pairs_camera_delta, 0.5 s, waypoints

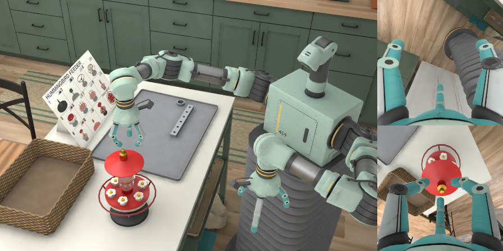R -206 48 1543, -1 78 63, 3 63 -78, 50, tips 0 -32 147, 29 17 147, -28 17 147. L 216 248 1352, -1 78 63, -65 -48 59, 142, tips 0 82 147, 71 -41 147, -71 -41 147. Base. Camera 1362, 1 -78 -63

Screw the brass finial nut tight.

R: position x=+88 y=-61 z=+58 rotation rx=+0.4 ry=-31.4 rz=-25.6 grip=-1 thumb thumb_x=+0 thumb_y=+0 thumb_z=+0 index index_x=+0 index_y=+0 index_z=+0 middle middle_x=+0 middle_y=+0 middle_z=+0 | L: position x=-1 y=+0 z=+1 rotation rx=-0.1 ry=+0.0 rz=+0.0 | base forward=+0 left=+0 turn_left=+0.0
